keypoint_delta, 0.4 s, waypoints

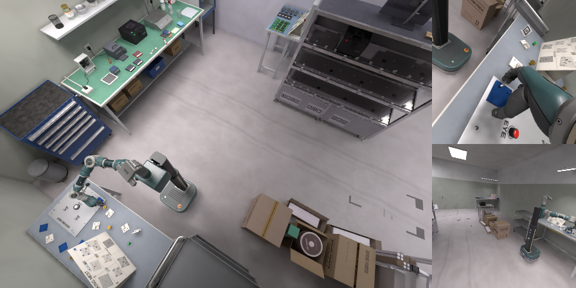R -1067 1706 202, -2 100 -1, 86 1 -51, 76, tips 15 1 124, 24 92 125, 6 93 126, -10 41 64, -21 39 58. Base. Camera 2585, 1 91 42, 100 -1 0

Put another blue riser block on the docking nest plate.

R499453496506501500499501504t500500500i500500500m500501500r500500502l500500500 B500500500
